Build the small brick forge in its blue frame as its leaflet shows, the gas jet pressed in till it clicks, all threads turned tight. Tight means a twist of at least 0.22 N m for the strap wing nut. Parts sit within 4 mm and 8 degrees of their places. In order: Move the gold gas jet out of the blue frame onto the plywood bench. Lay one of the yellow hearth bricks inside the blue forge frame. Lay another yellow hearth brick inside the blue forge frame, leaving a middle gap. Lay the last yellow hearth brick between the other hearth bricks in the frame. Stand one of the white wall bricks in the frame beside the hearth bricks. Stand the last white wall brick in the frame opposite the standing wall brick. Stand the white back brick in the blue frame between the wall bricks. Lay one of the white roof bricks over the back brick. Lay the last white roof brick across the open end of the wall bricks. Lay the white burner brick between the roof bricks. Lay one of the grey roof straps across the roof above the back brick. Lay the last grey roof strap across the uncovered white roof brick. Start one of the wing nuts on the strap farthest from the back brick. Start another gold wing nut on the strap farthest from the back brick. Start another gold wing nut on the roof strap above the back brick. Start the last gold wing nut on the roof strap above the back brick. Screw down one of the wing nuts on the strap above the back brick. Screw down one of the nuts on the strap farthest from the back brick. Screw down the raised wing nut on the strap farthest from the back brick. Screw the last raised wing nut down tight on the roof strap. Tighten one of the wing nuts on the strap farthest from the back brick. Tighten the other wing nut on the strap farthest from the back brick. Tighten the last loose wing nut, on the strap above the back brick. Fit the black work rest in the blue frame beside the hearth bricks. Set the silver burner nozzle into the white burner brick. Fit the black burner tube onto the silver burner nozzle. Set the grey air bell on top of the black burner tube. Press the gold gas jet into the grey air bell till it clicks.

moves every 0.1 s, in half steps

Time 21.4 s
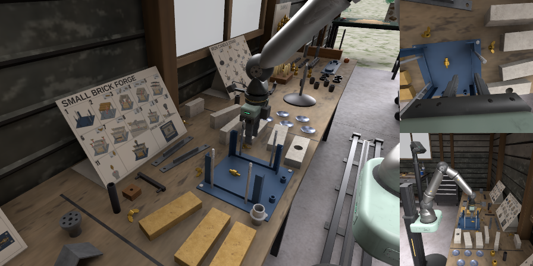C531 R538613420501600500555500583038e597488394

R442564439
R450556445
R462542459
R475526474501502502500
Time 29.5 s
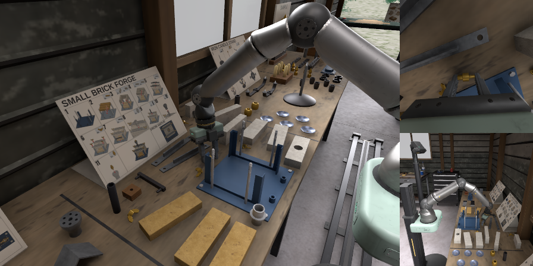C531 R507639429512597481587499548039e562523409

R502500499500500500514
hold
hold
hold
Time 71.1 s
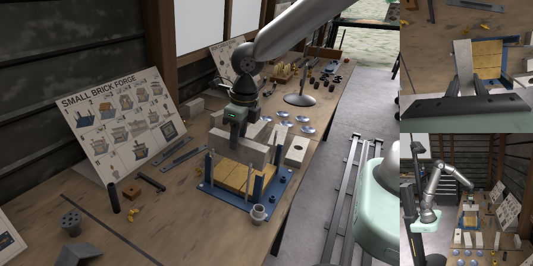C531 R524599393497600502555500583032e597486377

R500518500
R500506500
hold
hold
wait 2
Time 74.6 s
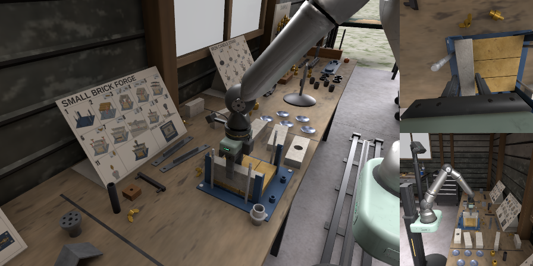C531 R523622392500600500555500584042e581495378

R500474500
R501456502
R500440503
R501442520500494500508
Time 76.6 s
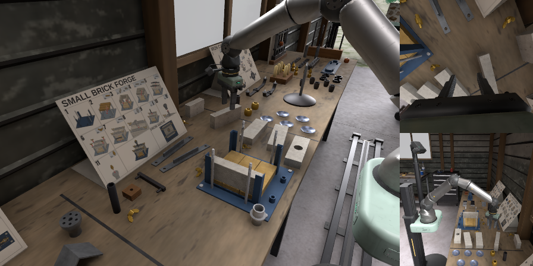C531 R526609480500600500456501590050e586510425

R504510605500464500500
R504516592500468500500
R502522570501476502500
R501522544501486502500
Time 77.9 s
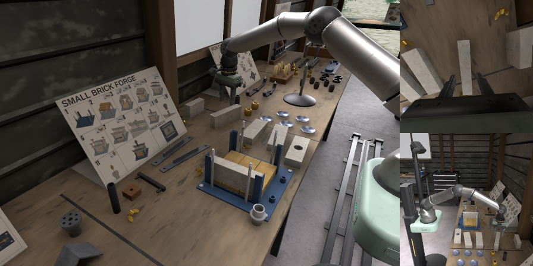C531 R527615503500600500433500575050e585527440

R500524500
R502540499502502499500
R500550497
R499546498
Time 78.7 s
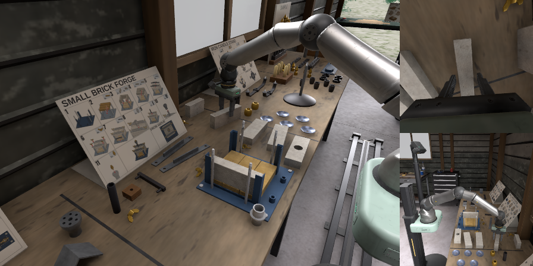C531 R527629502500600501435499576050e583532441

hold
R500500500500500500486
hold
hold
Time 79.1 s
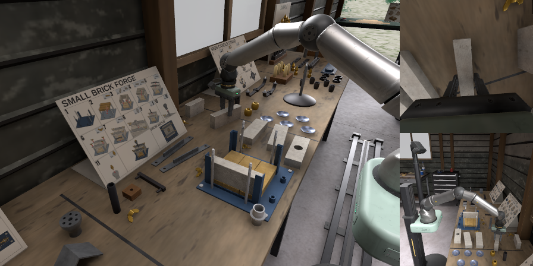C531 R527629503500600501435499576036e583533442

hold
R502500499500500500464
hold
hold
hold
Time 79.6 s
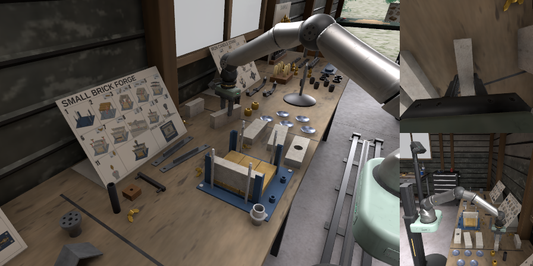C531 R527629502500600501435499576032e583532441

R500484500
R500464500
R500436497500502500500
R502420487500506500500
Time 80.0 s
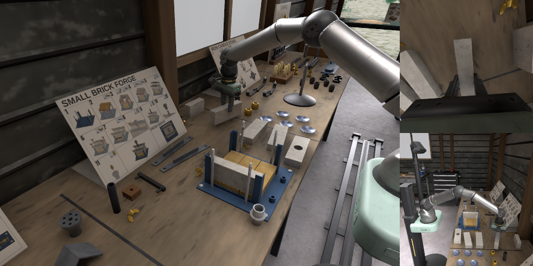C531 R527622502500600501435500576032e584529440

R506426458498518501500
R512442429498532501500
R516454412500540500500
R518458405500542500500
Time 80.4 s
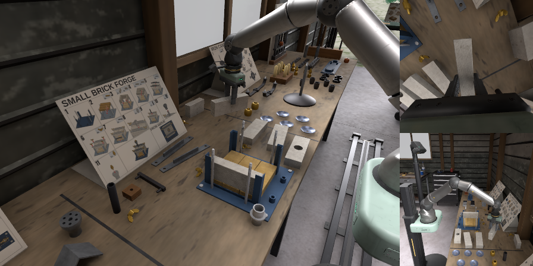C531 R530608488499600501453499588032e588512429

R518460405500542500500
R518458405498544501500
R518458405498544501500
R517458403498544501500
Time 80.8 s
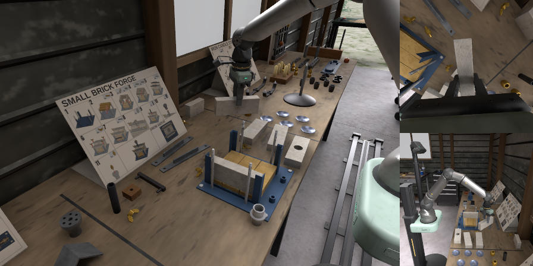C531 R534599467498600501485499599032e593497413

R517460403500542500500
R518460405500542500500
R518458405498544501500
R518458405498544501500
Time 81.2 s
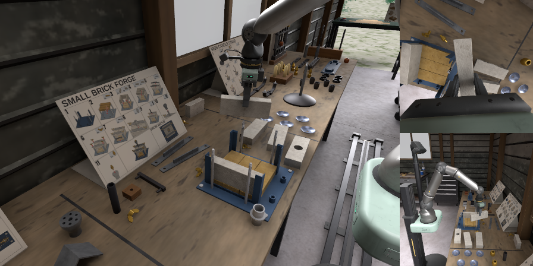C531 R538591446498600502519499598032e602487397

R515460405498544501500
R515462407498542501500
R515476420500536500500
R513498439500528500500
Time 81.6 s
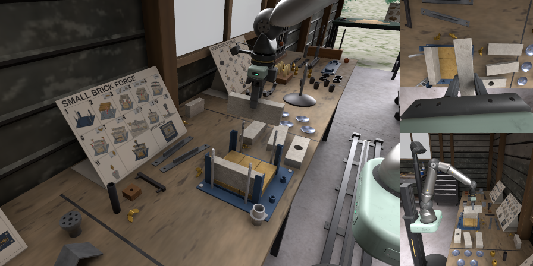C531 R541583426497600502549499587032e612481385

R505536464500516500500
R501566486500506500500
R500570497
R500554500
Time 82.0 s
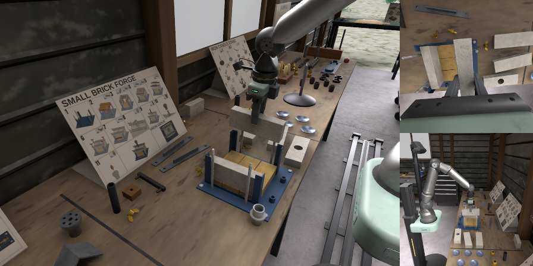C531 R542595421497600503555499583032e608482386

R500534500
R500518500
hold
R500500500
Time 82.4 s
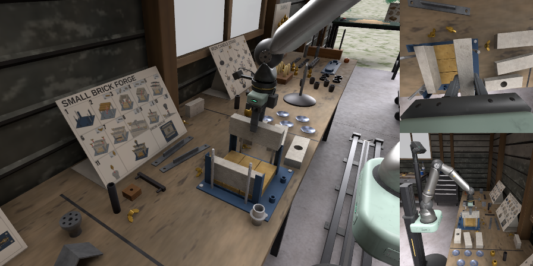C531 R542600421497600503555499584032e605484387

hold
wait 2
R500502500498500501500
R502506499
R502508499
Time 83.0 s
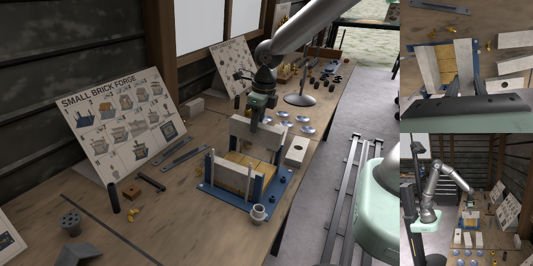C531 R542601421497600502555500583032e605484387

hold
R502502499
R504500499499500498500
R502502499497500497500
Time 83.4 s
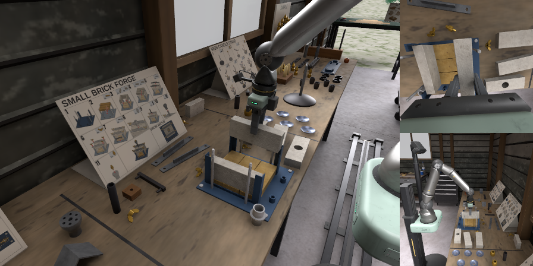C531 R543602420497600502555500584032e604484388

R500504500497500497500
R498506501497500497500
R498508501497500497500
R498516501
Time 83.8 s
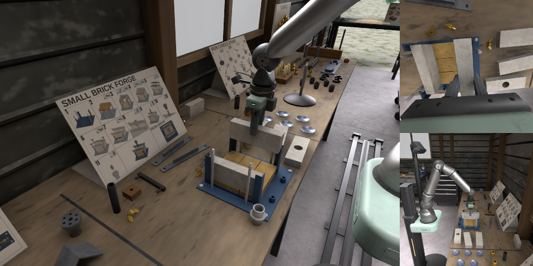C531 R542604420500600499555501584032e602485389

R500526500
R500540500
R500550500
R501550502
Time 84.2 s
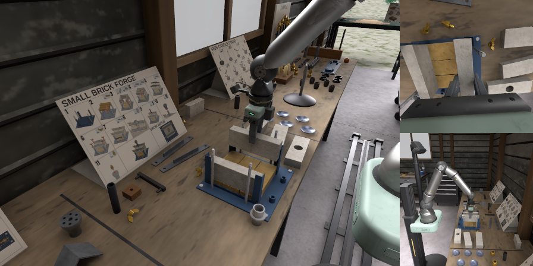C531 R542613421500600499555501584032e597488392

R501544502
R501532502
R501520502
R501512502e487506498
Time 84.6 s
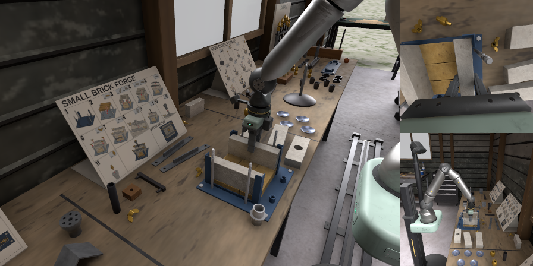C531 R542620421500600499555501584032e592491395

R501508502
hold
hold
R501504502500500500510
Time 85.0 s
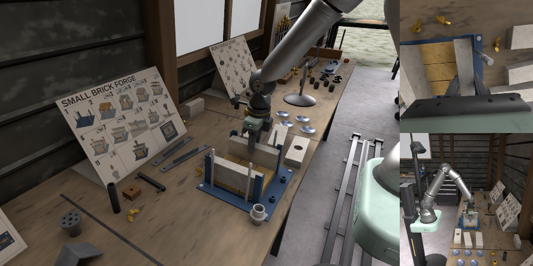C531 R543621421500600499555501584032e591491394

hold
hold
hold
R499492498
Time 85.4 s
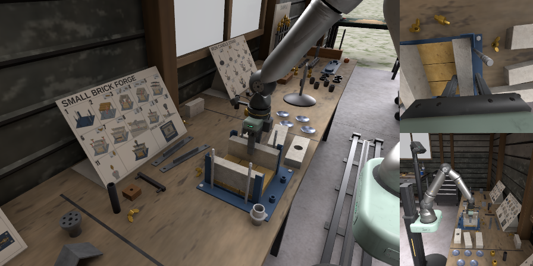C531 R543622421500600499555501584042e591491394

R499482498
R500464500
R500444500
R502440499
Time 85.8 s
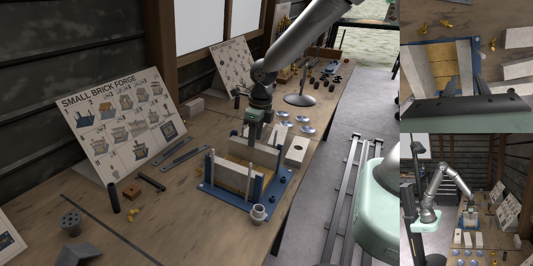C531 R543612421500600499555501584042e596488392

R502452499
R498468501
R498482501
R500490500
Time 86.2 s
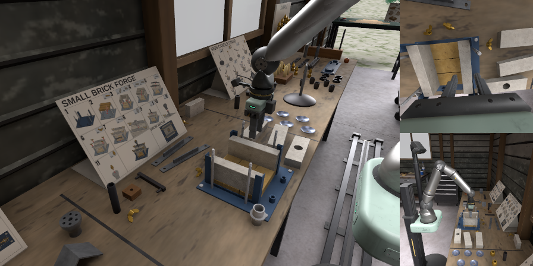C531 R543606421500600499555501584042e600486389

hold
hold
hold
B500496500
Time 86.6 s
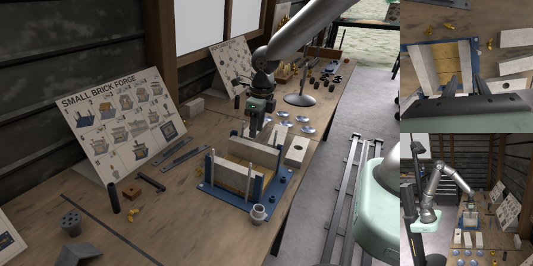C531 R543606421500600499555501584042e601485389

B500484500
B499469500
B498456500
B499449500
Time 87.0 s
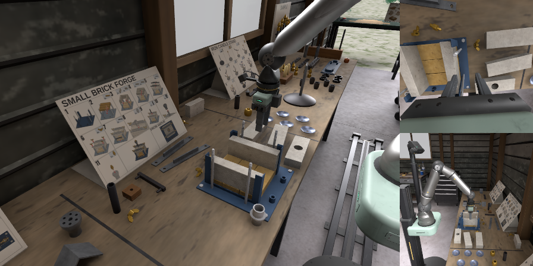C531 R551606433500600499555501584042e607485399

B499449500
B499456500
B499469500
B499485500
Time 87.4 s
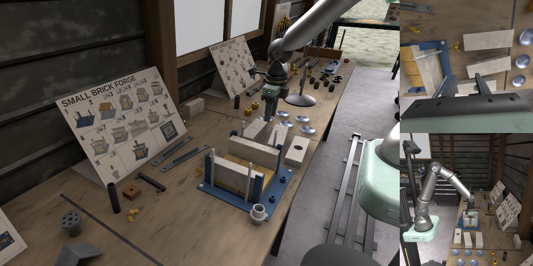C531 R561606448500600499555501584042e618485415

R500500497
hold
hold
hold
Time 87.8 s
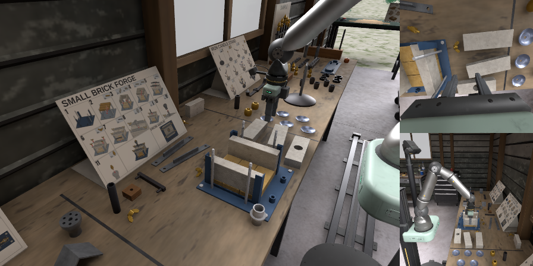C531 R560606448500600499555501584042e618485416

hold
R488502513503492500521
R474504531506484500500
R455508552508472501500
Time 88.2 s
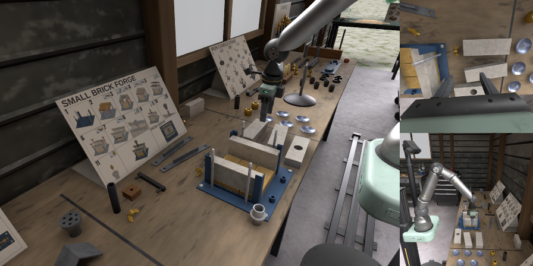C531 R556606453500600502547498588063e616487417

R440510571513460502500
R429512583514456504500
R426512583514454504500
R426512586515452502500
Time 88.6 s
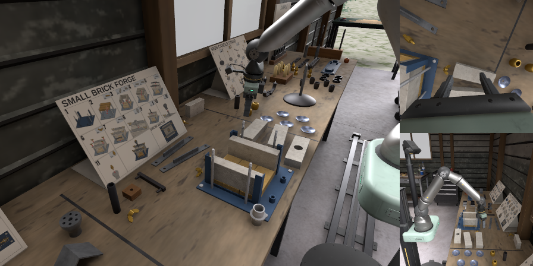C531 R541609471495599511515489598063e606494426

R425512584515452502500
R425512584517454504500
R426510586517454504500
R425510584514452504500
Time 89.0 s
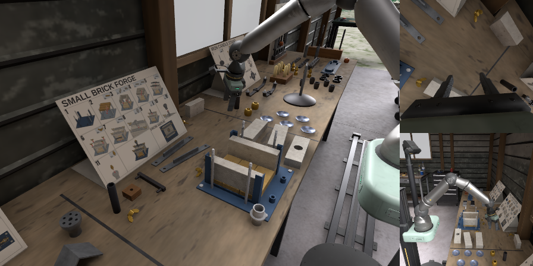C531 R524611490488597520479478595063e598504436

R425512584514452504500
R425512584517454504500
R423510583517454504500
R422510581515454505500
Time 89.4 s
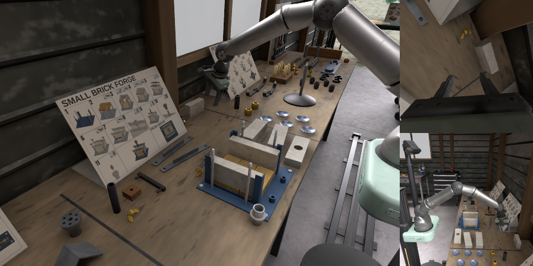C531 R508614508478595524448468579063e591519449

R425510578514454504500
R440508565513462502500
R455506549511472504500
R470502529507482505500
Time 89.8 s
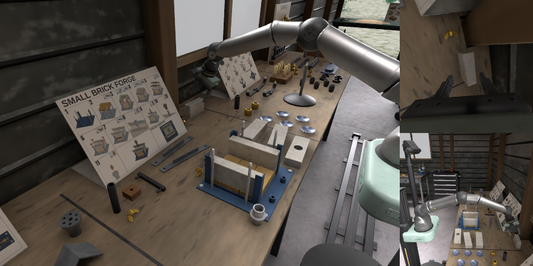C531 R496616521470592525430461560063e587536458

R485502516503492503500
R492500507
hold
hold
hold
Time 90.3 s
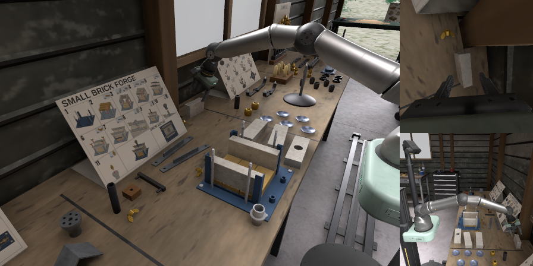C531 R494616522469592525430460559063e586540459

hold
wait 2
R497510503502498499500
R494522505
R489538509
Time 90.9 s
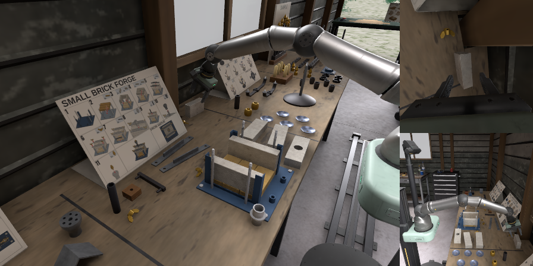C531 R494618523469592525429460558063e585542460

R485544510
R487542509
R490530506501500502500
R494518505
